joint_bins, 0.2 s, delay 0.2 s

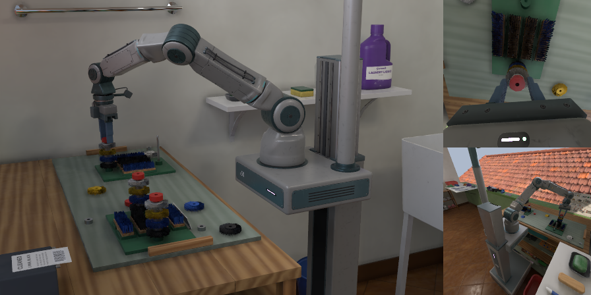R joints 7 51 -50 79 39 68 109, 549 -350 1020, -1 -1 -100, -18 98 -1, 44. Torso joints 576. Base. Camera 896 1451 1465, -38 -89 -26, -92 40 -2

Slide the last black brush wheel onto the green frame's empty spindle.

105 112 125 158 122 114 106 129 128 128 128 128
